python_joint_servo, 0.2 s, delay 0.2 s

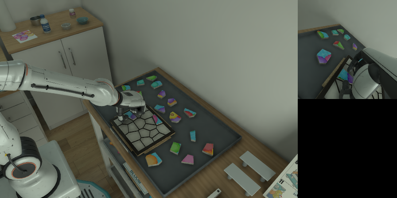R joints 1 -8 136 21 17 -37, 531 40 21, 2 0 -100, 99 16 2, 19, tips 24 38 155, 25 94 156, 9 63 99, -14 58 87, -31 57 78. Torso joints 357. Base. Camera 194 -623 807, 41 61 -68, 82 -58 -3
arm.servo_j([0.013, -0.136, 2.377, 0.364, 0.302, -0.641])
arm.gripper.move(0.019)
arm.move_thumb(0.024, 0.038, 0.155)
arm.move_index(0.025, 0.094, 0.156)
arm.move_middle(0.009, 0.063, 0.099)
arm.move_ring(-0.014, 0.058, 0.087)
arm.move_little(-0.031, 0.057, 0.078)
torso.move(0.357)
base.move(0.000, 0.000, 0.000)

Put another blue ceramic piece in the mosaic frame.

arm.servo_j([0.031, -0.136, 2.302, 0.322, 0.399, -0.677])
arm.gripper.move(0.036)
arm.move_thumb(0.019, 0.026, 0.166)
arm.move_index(0.022, 0.106, 0.167)
arm.move_middle(0.009, 0.062, 0.105)
arm.move_ring(-0.014, 0.058, 0.092)
arm.move_little(-0.030, 0.055, 0.083)
